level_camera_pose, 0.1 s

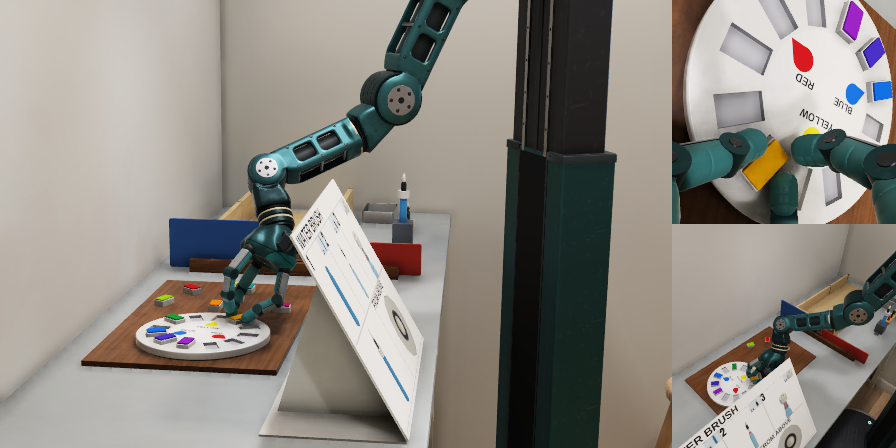R -159 522 1769, -46 76 -46, -88 -32 34, 20, tips 0 -21 152, 12 7 149, -18 10 152. Camera 567, 0 21 98, 100 -1 0
R460630692454576454412468534020t500500500i500500500m500500500

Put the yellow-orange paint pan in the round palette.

R460630692454576454412468534027t500499501i506504503m498501500
